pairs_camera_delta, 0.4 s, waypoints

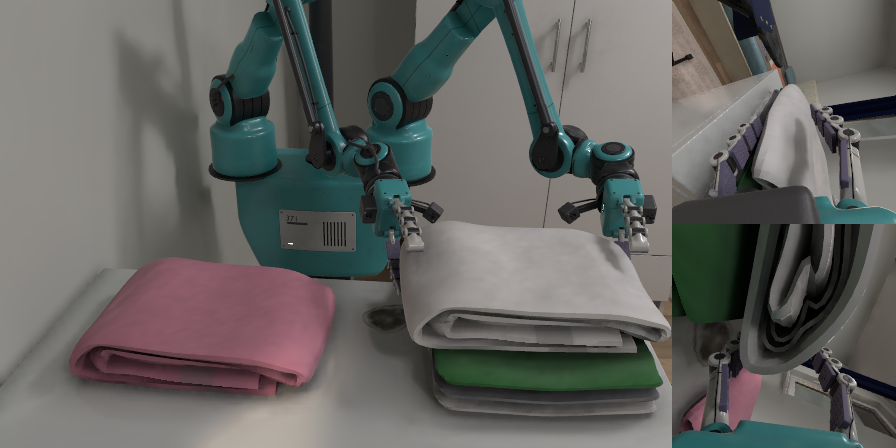R 104 60 937, 13 63 -77, 8 -78 -62, 76. L 421 61 923, -20 63 -75, -14 -78 -61, 77. Camera 568, -2 -89 -45

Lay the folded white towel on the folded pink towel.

R: position x=-12 y=-82 z=-67 rotation rx=+1.8 ry=+0.3 rz=+0.2 grip=-9 | L: position x=-11 y=-83 z=-67 rotation rx=+1.4 ry=+0.2 rz=-0.4 grip=-10
